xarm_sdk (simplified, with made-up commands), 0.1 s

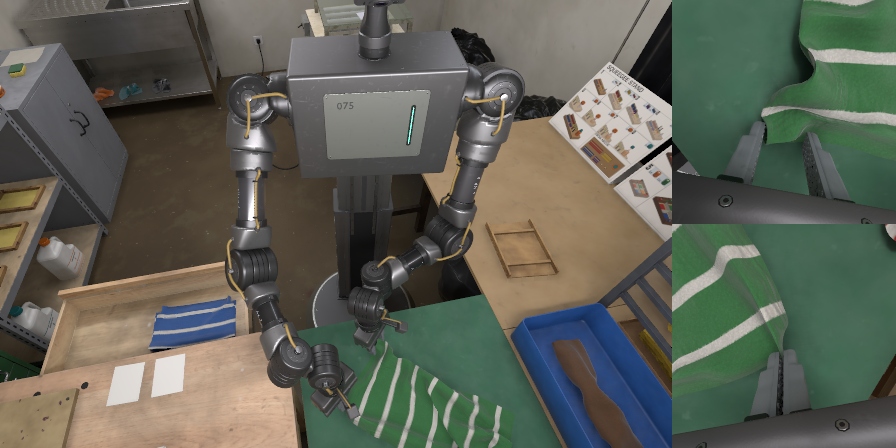R 560 -98 868, 15 16 -98, 74 -68 0, 2. L 403 4 854, 11 16 -98, 82 -57 0, 38. Base. Camera 784 -81 1864, -63 -1 -77, 2 100 -4
right.set_servo_cartesian([559.8, -98.0, 867.6, -179.9, -12.7, 47.5])
right.set_gripper_position(18)
left.set_servo_cartesian([402.6, 4.5, 853.8, -179.9, -11.4, 55.3])
left.set_gripper_position(291)
base.move(0.0, 0.0, 0.0)

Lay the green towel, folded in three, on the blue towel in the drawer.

right.set_servo_cartesian([560.3, -98.1, 867.6, -179.9, -12.6, 47.5])
right.set_gripper_position(0)
left.set_servo_cartesian([407.3, 1.5, 852.7, -180.0, -11.4, 55.4])
left.set_gripper_position(220)
